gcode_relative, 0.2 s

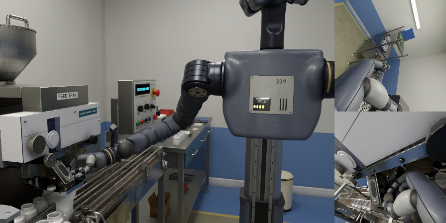R 262 -592 1067, 96 9 -27, 9 -100 -1, 8, tips 15 31 125, 15 64 125, 6 44 72, -10 40 63, -21 39 57. L 357 -31 1602, 29 -95 13, -88 -21 42, 96, tips 15 12 123, 21 -106 124, 4 -106 125, -13 -107 122, -28 -104 102. Camera 1020 -69 1380, -96 -27 -12, -27 96 0

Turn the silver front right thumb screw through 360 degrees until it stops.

T1 G91 G1 X-1.1 Y-1.2 Z-0.4 A0.0 B0.0 C10.3 S0.0
T1 M100 (index) 0.1 1.6 0.6
T1 M100 (middle) 0.1 0.0 -1.9
T1 M100 (ring) 0.1 0.2 -1.8
T1 M100 (little) 0.5 0.1 -1.2
T2 G91 G1 X-0.1 Y0.0 Z0.0
